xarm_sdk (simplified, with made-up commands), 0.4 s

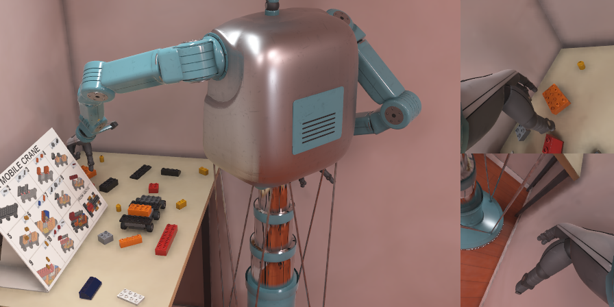R 93 -275 -11, -28 -30 -91, 87 33 -38, 96, tips 15 -12 123, 21 106 124, 4 106 125. L 581 369 59, 0 0 -100, -94 -35 0, 52, tips 15 -1 124, 15 -92 126, 6 -44 74. Base. Camera -1142 999 982, 72 -53 -45, -59 -80 -1
right.set_servo_cartesian([92.7, -274.6, -11.4, -157.6, 9.9, 114.8])
right.set_gripper_position(850)
right.move_thumb(15.0, -12.0, 123.1)
right.move_index(21.2, 105.7, 124.2)
right.move_middle(4.0, 106.2, 125.3)
left.set_servo_cartesian([580.8, 369.0, 58.6, 179.8, -0.1, -69.7])
left.set_gripper_position(460)
left.move_thumb(14.9, -1.2, 124.2)
left.move_index(15.0, -92.4, 125.5)
left.move_middle(6.2, -43.9, 74.1)
base.move(0.0, 0.0, 0.0)

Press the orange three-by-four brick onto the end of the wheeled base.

right.set_servo_cartesian([93.0, -274.7, -11.3, -157.6, 9.9, 114.8])
right.move_thumb(15.0, -11.9, 123.1)
right.move_index(21.2, 105.6, 124.3)
left.set_servo_cartesian([587.5, 364.4, 52.5, 179.8, -0.1, -69.6])
left.set_gripper_position(459)
left.move_thumb(14.8, -1.3, 124.3)
left.move_index(15.0, -92.6, 125.5)
left.move_middle(6.1, -44.0, 73.9)
base.move(0.0, -0.1, 0.0)
